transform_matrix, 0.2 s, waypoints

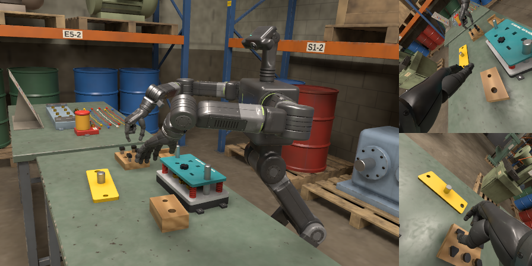R 554 -96 151, -1 0 -100, 94 34 -1, 22, tips 15 21 124, 15 73 125, 6 44 74, -10 40 66, -22 39 59. L 460 430 217, 0 0 -100, -50 87 0, 23, tips 69 -88 86, 31 -122 114, 6 -130 121, -20 -123 115, -44 -104 100. Base. Camera 531 1344 589, -18 -95 -27, -98 17 5
right matrix: -0.343 0.939 -0.007 0.554 0.939 0.343 -0.003 -0.096 0.000 -0.007 -1.000 0.151; gripper: 0.022; thumb: 0.015 0.021 0.124; index: 0.015 0.073 0.125; middle: 0.006 0.044 0.074; ring: -0.010 0.040 0.066; little: -0.022 0.039 0.059
left matrix: -0.868 -0.497 -0.002 0.460 -0.497 0.868 -0.003 0.430 0.003 -0.002 -1.000 0.217; gripper: 0.023; thumb: 0.069 -0.088 0.086; index: 0.031 -0.122 0.114; middle: 0.006 -0.130 0.121; ring: -0.020 -0.123 0.115; little: -0.044 -0.104 0.100
base: 0.000 0.000 0.000

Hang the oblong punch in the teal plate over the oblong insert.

right matrix: -0.302 0.953 0.001 0.578 0.953 0.302 0.000 -0.130 -0.001 0.001 -1.000 0.091; index: 0.015 0.072 0.125; ring: -0.010 0.041 0.065; little: -0.021 0.040 0.059
left matrix: -0.872 -0.489 -0.001 0.460 -0.489 0.872 0.004 0.430 -0.001 0.004 -1.000 0.217; thumb: 0.069 -0.088 0.087; index: 0.031 -0.122 0.115; ring: -0.020 -0.122 0.115; little: -0.044 -0.103 0.100
base: 0.000 0.000 -0.001
